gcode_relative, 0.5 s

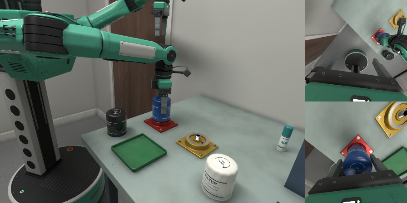R 703 -79 84, 0 0 -100, 39 -92 0, 89. L 637 120 357, 0 0 -100, 0 -100 0, 110. Camera 849 -747 396, -25 89 -40, 96 28 3

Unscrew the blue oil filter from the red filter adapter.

T1 G91 G1 X0.9 Y-0.8 Z-2.0 A0.2 B0.0 C-51.4 S88.7
T2 G91 G1 X1.1 Y-0.4 Z-0.4
